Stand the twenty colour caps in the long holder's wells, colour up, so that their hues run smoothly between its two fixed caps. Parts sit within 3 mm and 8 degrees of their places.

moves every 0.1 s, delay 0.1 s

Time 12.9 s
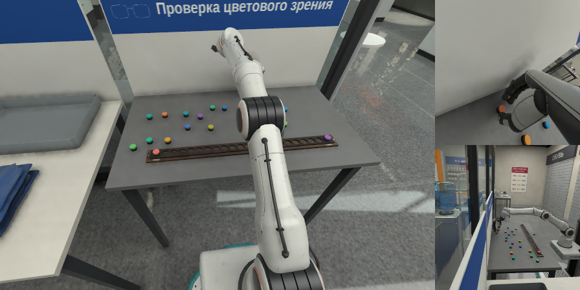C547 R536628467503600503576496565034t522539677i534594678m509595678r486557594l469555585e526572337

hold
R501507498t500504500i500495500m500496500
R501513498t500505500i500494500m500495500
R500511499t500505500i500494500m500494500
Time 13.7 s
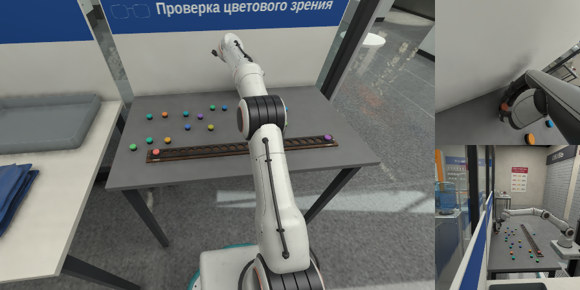C547 R536633467503600503576496565019t522546677i534585679m509586678r486557594l469555585e526571337

Rt500501499i500497499m500499499
Rt501506498i499496498m500499498r500500499l501500499
Rt501511497i499496498m500499498r500500496l501501496
Rt501510498i499496499m500498499
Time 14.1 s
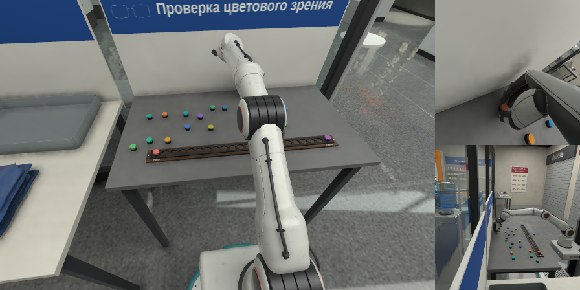C547 R536633467503600503576496565017t521545677i534583678m509583678r486557593l470555585e526571337

Rt501508498m500497499r500500496l501501496
Rr500500496l501501496
Ri499494498r500500496
R500498499t501508498r500501496l500501497
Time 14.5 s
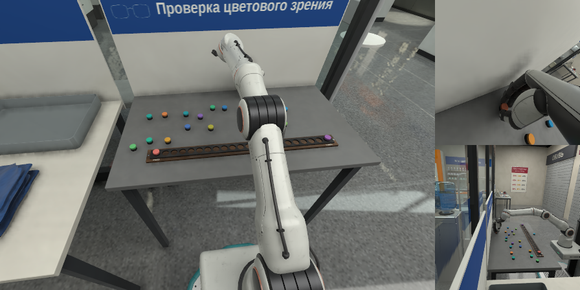C547 R536633467503600503576496565015t521547676i534584679m509583678r486557588l470557579e526571337

R500490499r500501496l500501497
R499481497500499500500t501509498r500501496l500501497
R490474486500496500500r499501496l500501497
R480473475500493500500m500496499l500501497
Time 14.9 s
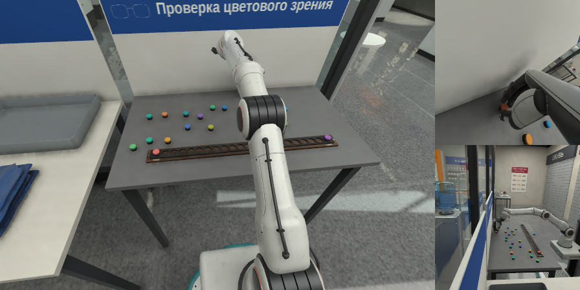C547 R536629466503600503576496565015t521547676i534583678m509583677r486558583l470558575e526570336

R471478465500491500500t501510498r499502498
R467487459500489500500i499494498
R466494457500489500500r500502499
R466497457499489501500r500502499
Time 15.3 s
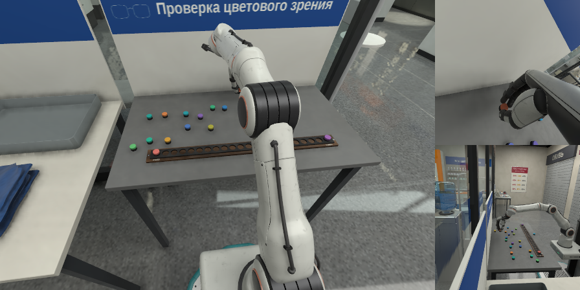C547 R524621453503600504567495574015t521547677i534583678m509583678r486559580l469559572e524553321

R466499458499488501500
R467500458499489500500
R467499458499489500500
R466499458499489501500
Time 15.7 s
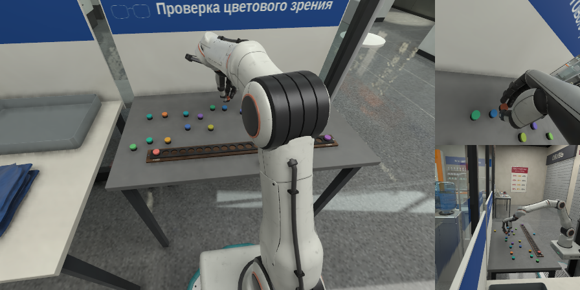C547 R509620435503600505553494585015t521547677i534583678m509583678r486561579l469559572e524541303

R465499458499488501500
R466499459498488501500
R466499458498489501500
R467499458499489501500
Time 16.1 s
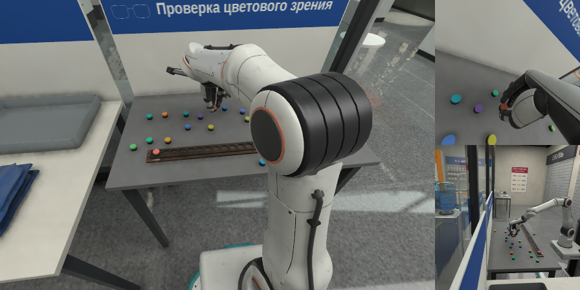C547 R494620417502600505537494593015t521547677i534583678m509583678r486561579l469559572e525534288

R467499459499488501500
R466499459499488501500t502511497
R465499458499489500500
R466499458498489500500
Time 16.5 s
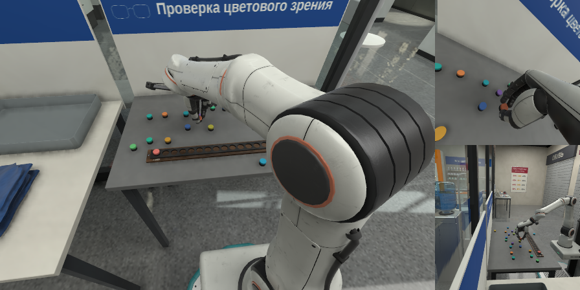C547 R479620399501600506520494598015t521547677i534583678m509583678r486561579l469559572e528531276

R467499459498488501500
R466499459498488501500
R466500459499489501500
R468502462499489501500
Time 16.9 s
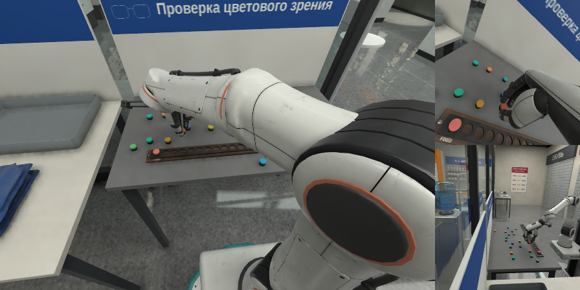C547 R464620381501600506503494600015t522547677i534583678m509583678r486561579l469559572e532530268

R473507468498490501500
R480511476498493501500
R489514487
R496512496499499501500
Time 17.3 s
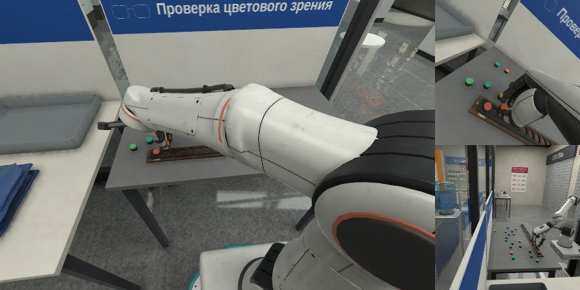C547 R452623366500600505490495599015t522547677i534583678m509583678r486561579l469559572e535530265

R500506501
hold
hold
R501499500
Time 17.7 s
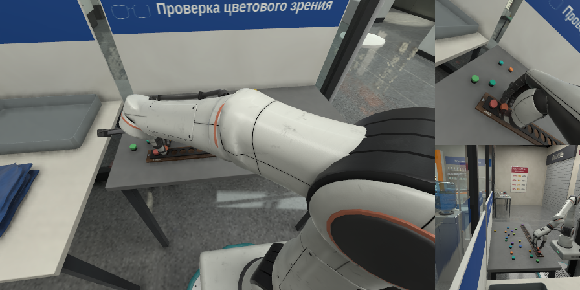C547 R451627365499600505489495599015t522547677i534583678m509583678r486561579l469559572e534530265

hold
hold
hold
R501500501
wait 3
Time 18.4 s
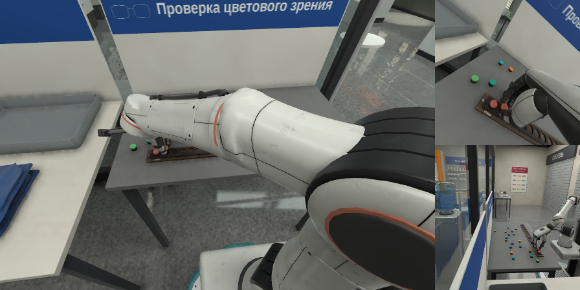C547 R451627366499600504489495599015t522547677i534583678m509583678r486561579l469559572e533530266

R501502499
R501505499
R501506499
R501505499
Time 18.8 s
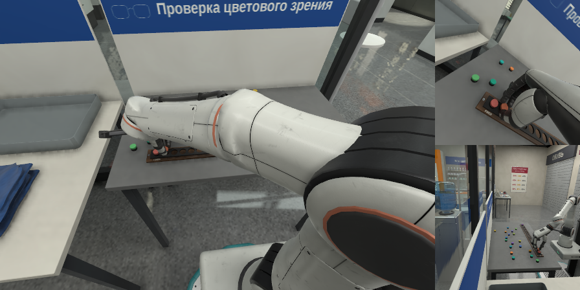C547 R451629366499600504489495599015t522547677i534583678m509583678r486561579l469559572e533530266

R502504499
R502504500
hold
R501503500
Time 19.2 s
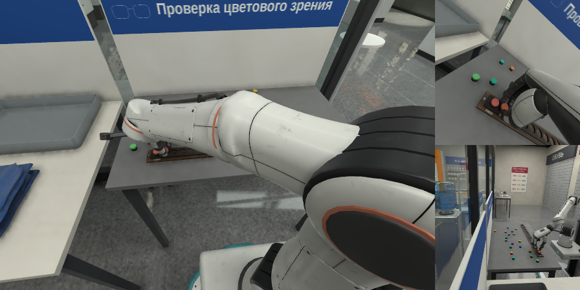C547 R451630366499600505489495599014t522547677i534582678m509582677r486561579l469559572e533530266

hold
hold
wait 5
R502503499
hold
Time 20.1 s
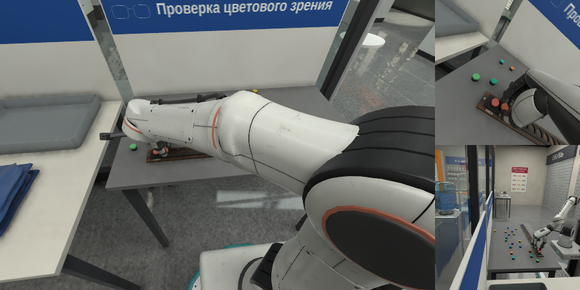C547 R451630366499600505489495599014t522547677i534582678m509582677r486561579l469559572e533530266

R502503498
R502503497
hold
hold
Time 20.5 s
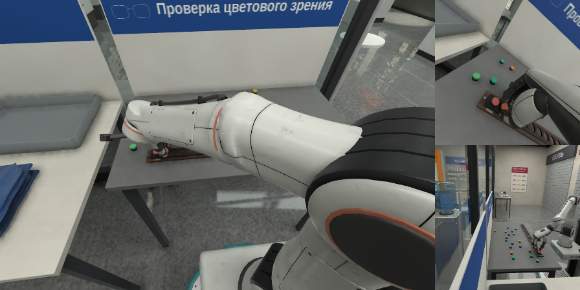C547 R451630365499600505489495599014t522547677i535583678m509582678r486561579l469559572e533530266

hold
R501500499
R502500498
hold
hold
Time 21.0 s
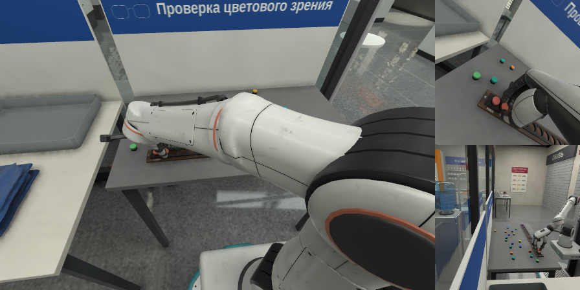C547 R452630364499600505489495599014t522548677i535583678m509583678r486561579l469559572e534530265

R501500499
hold
R501499499
R501492499
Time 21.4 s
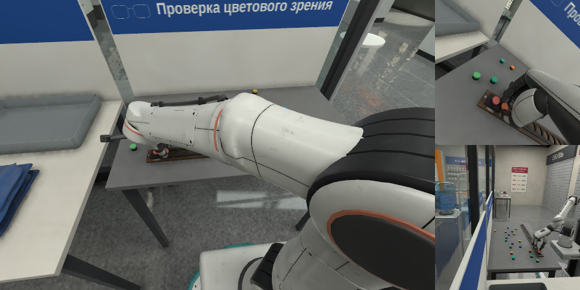C547 R452630364499600505489495599014t522548677i535583678m509583678r486561579l469559572e534530265

R500485501
R497483515
R493486532
R490492544
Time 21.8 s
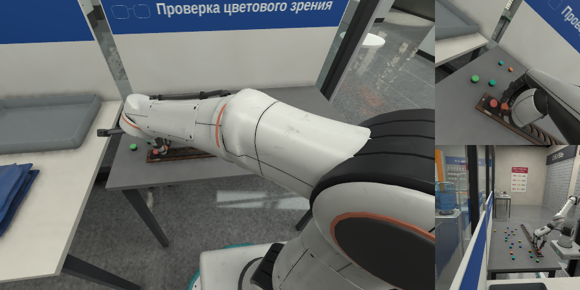C547 R451625367499600505489495599014t522548677i535583678m509583678r486561579l469559572e533530266

R489497547
R489501549
R490504544
R492508536
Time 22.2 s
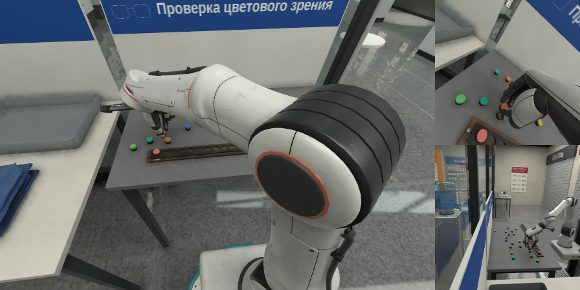C547 R446624386500600503489497599014t522548677i535583678m509583678r486561579l469559572e522533278

R495512524
R497512512
R499510504
R501504499
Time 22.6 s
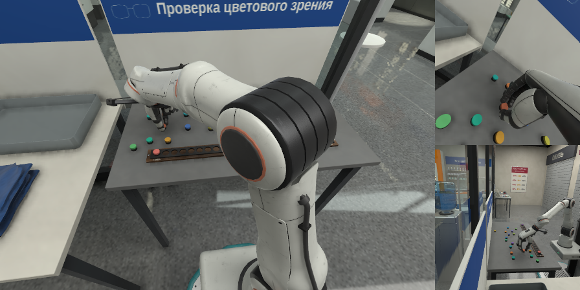C547 R443629398500600503489497599014t522548677i535583678m509583678r486561579l469559572e516536287

hold
hold
hold
hold
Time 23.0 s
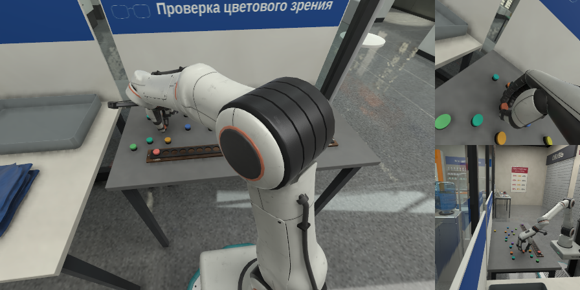C547 R443630398499600504489495599014t522548677i535583678m509583678r486561579l469559572e516536287

R501501500
R501502500
R501503499
R501503499
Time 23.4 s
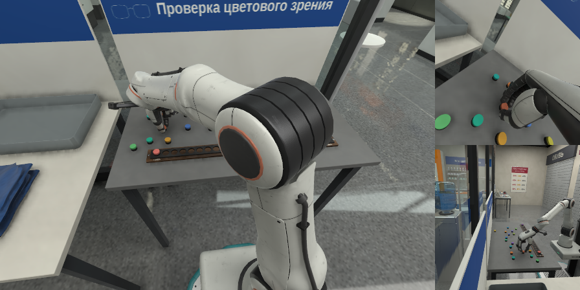C547 R443631398499600505489495599014t522548677i535583678m509583678r486561579l469559572e516536288

R501503499
R501503499
hold
hold
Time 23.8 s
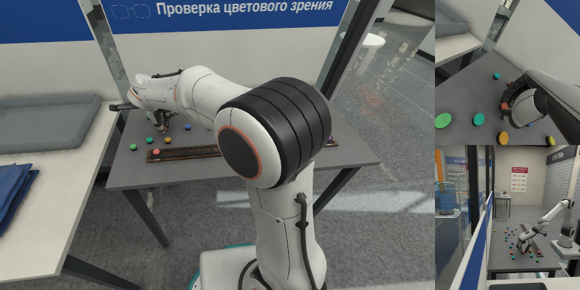C547 R443633398499600505489495599014t522548677i535583678m509583678r486561579l469559572e515536288

hold
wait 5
R501499500500499500500t501507498i498495499m500497499
Rt500502500i500499500m500499500
R501499499500499500500t500499500i500501500m500501500
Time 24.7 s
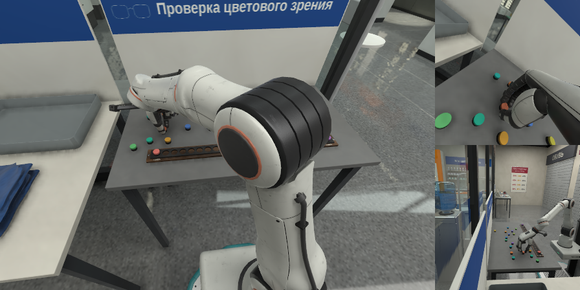C547 R443633398499600505488495599014t522548677i535584678m509583678r486561579l469559572e515536288

R502499499500498500500t500499500m500502500
Rt500498500i500502500m500502500
Rt500498500i500502500m500503500
R501499499500499500500t500494500i500507500m500507500r500499502l500499502
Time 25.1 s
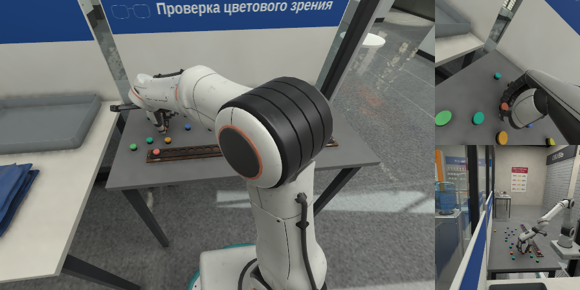C547 R443633398500600504486496599018t522546677i535585679m509585678r486561579l469559572e516536288

R501497499t500493500i499508500m500508500r500498506l500498505
R501491500t500495500r500498505l500498504
R501483500r500498508l501498507
R501472499500501501500r500500506l501500505
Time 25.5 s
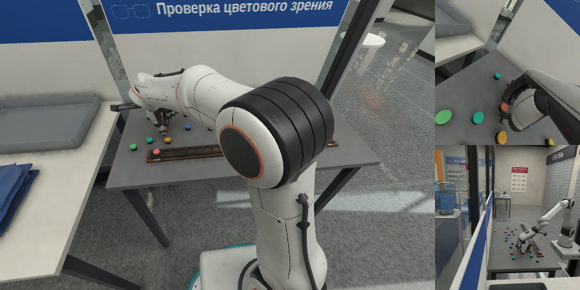C547 R443632398500600504485496599033t522539677i534593679m509593678r486559584l469557576e516536288

R501466499r500500505l501500504
R501486499500501500500r500500503l501500502
R501512499500501499500r500500503l500500502
R501521500500501499500r500499502l500500502
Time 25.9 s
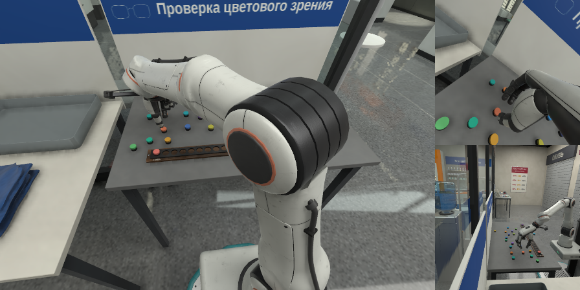C547 R443622398499600505486495599034t522539677i534594679m509594678r486558591l469556582e518535286

R502513500500501500500r500499502l500499502
R502506499l501499501
Rl501499501
hold
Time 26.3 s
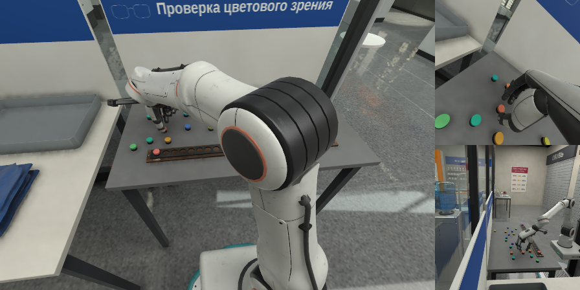C547 R443629398500600504488496599034t522538677i534594679m509594678r486557594l469556584e516536287

hold
hold
R500505499t500504500i500495500m500496500
R499511499t500506500i500493500m500494500
R500511500t500506500i500492500m500494500
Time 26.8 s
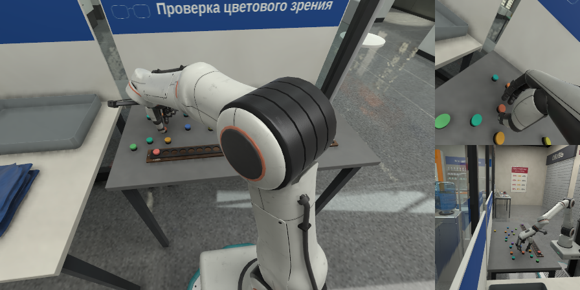C547 R443630398500600504488496599030t522541677i534591679m509592678r486557594l470555585e516536287

R501506500t500505499i500492499m500494499
Rt500505499i500492499m500494499
Rt500504500i500493500m500494500
Rt500499500i499499500m501500500
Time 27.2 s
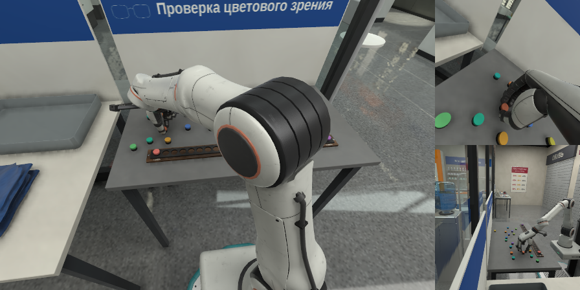C547 R443633398500600504488496599017t522546676i534583678m509584678r486557594l470555585e515536288

Rt500504499i499499499m500499499r500500499l500500499
Rt501509497i499497498m500498498r500500496l501500496
Rt501510497i499496498m499496498
Rr500500496l501501496
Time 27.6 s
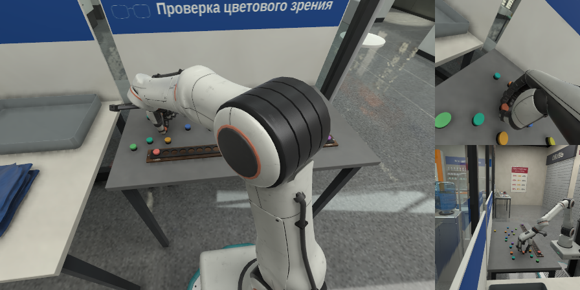C547 R443633398500600504488496599016t522546676i534582678m509584678r486557591l470555582e515536288

Rt501509498i499494498m500495498r500500496l501501496
Rr500500496
Rr500501496l500501497
R501497499i499495499r500501496l500501497
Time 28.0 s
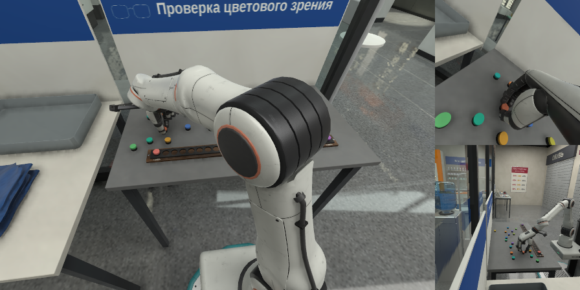C547 R443633398500600504488496599015t522547676i534582678m509584677r486557586l470556578e515536288

R501491499
R501483497r499501496l500501497
R504475486
R507472473
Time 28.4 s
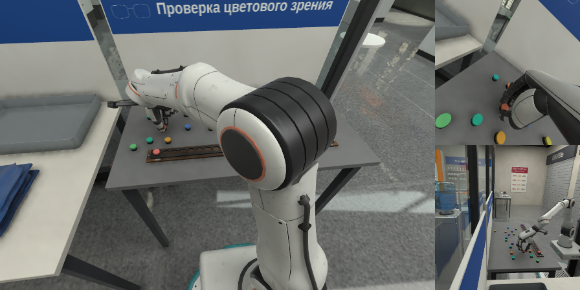C547 R443629397500600504488496599015t522547676i534582678m509584678r486558582l470558574e516536287

R510476460r500502498l500501499
R512487453500501500500
R513495450
R512502453r499502499
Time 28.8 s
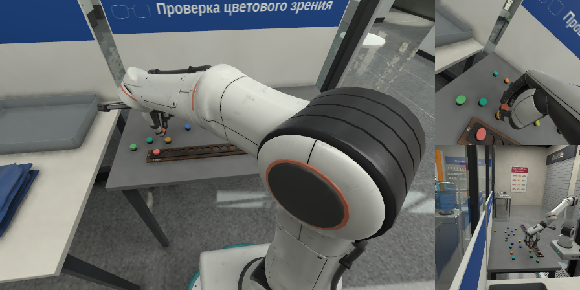C547 R447620380499600506489494599015t522547676i534582678m509584677r486560580l469559573e525531274

R510509463
R507514473
R504515486
R502512495
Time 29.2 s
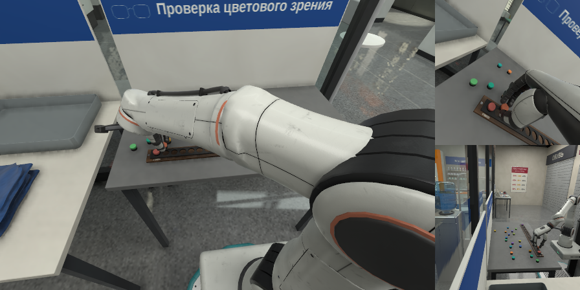C547 R451624365499600506489494599015t522547676i534582678m509584677r485561579l469559572e534530265

hold
R501502500
hold
hold
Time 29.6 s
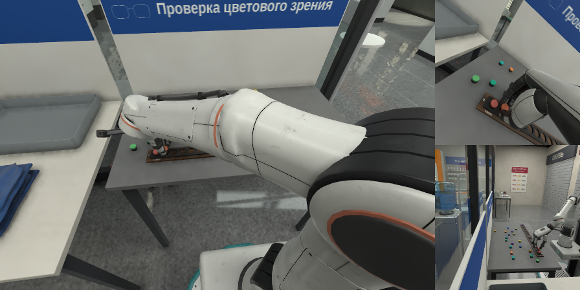C547 R451627365499600505489495599015t522547676i534582678m509584677r485561579l469559572e534530265

R501503500
R501507500
R501508500
R501506500
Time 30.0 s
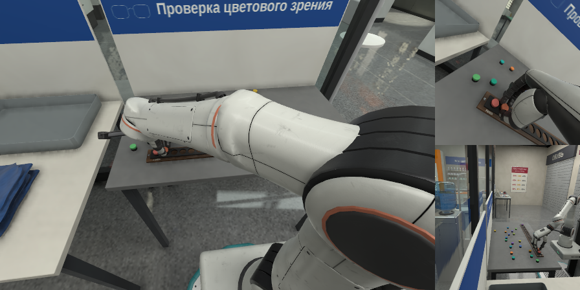C547 R451629365500600504489496599015t522547676i534582678m509584677r485561579l469559572e533530266

hold
hold
hold
R501499500500499500500t500505499i499498499m500498499
Rt500501500i500499500m500499500
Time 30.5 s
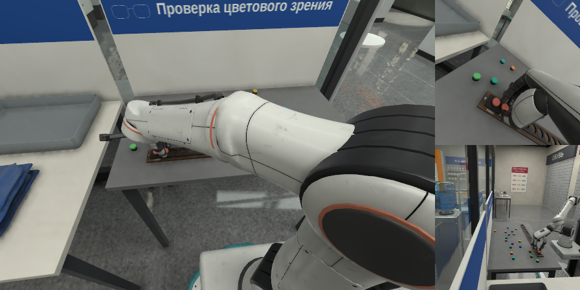C547 R451630365500600505489495599015t522547676i534582678m509584677r485561579l469559572e533530266

R501499499500499500500t500499500i500501500m500501500
Rt500499500i500502500m500502500
R501500500500498500500t500498500i500503500m500503500
Rt500497500i500503500m500503500
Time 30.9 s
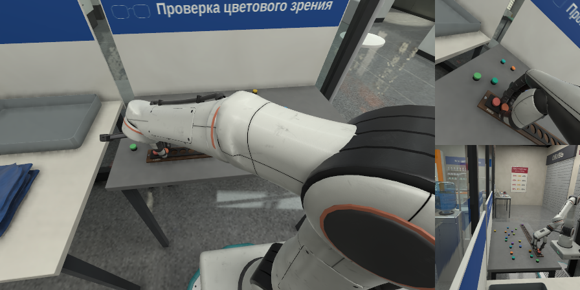C547 R451630365500600504487496599018t522545677i534583678m509585678r485561579l469559572e533530266

R501499500500499500500t500493500i500511500m500507500r500498505l501498503
R501497499500499501500t500495500i500509500l501496505
R501491499m500505500r500497509l501498507
R500484502500500500500r500499506l501499504
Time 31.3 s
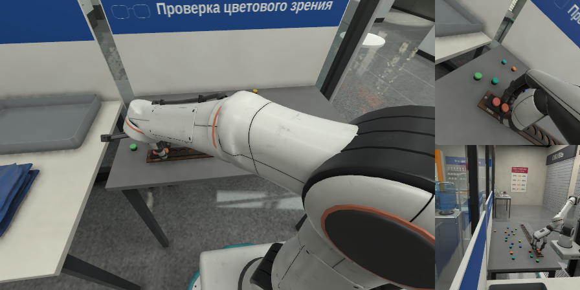C547 R451630365499600504485495599032t521539677i534593678m509592678r486559583l469557575e533530266

R497478516r500500505l501500503
R495477532500501500500r500500503l500500502
R493484545r500500503l500500502
R491492550r500500503l500500502
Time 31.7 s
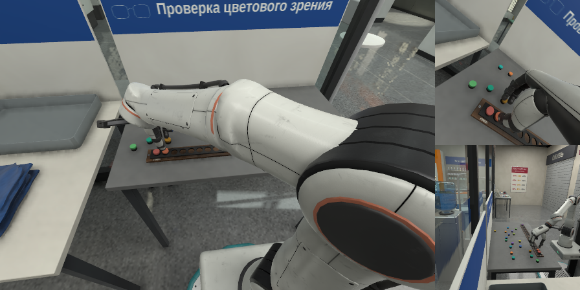C547 R449622372499600504485495599034t521538677i534594678m509594678r486558590l469556581e531530268

R491498551r500500502l501500503
R491498552501501500500r500499502
R491499552
R491500552502501501500
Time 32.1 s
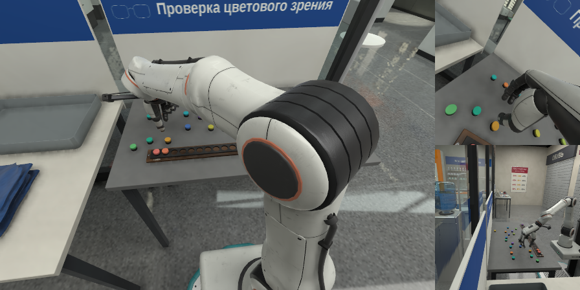C547 R445620394500600503486497599034t521538677i534594679m509594678r486558593l470556584e520534283

R492503550502501501500
R492506547
R493511537502501501500
R496515527
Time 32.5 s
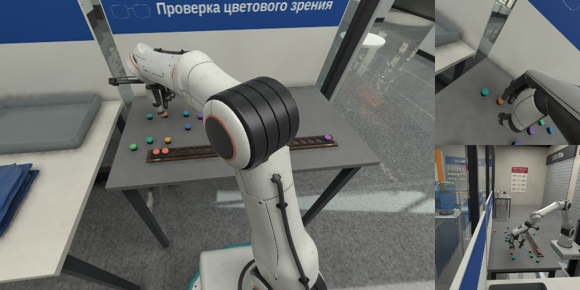C547 R441622416500600503487498599034t521538677i534594679m509594678r486557594l470556584e510542299

R498514513
R500511503502501501500
hold
R501501499
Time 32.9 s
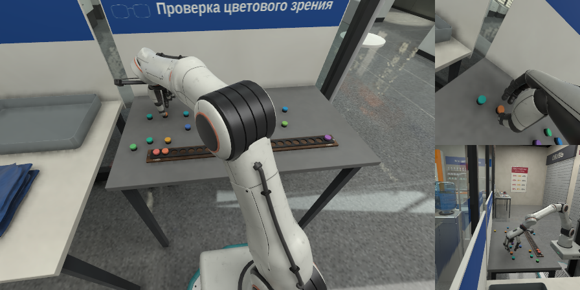C547 R439628423500600503488497599034t521538677i534594679m509594678r486557594l470556584e507546305

hold
hold
R501506499t500505500i500493499m500495500
R501512499
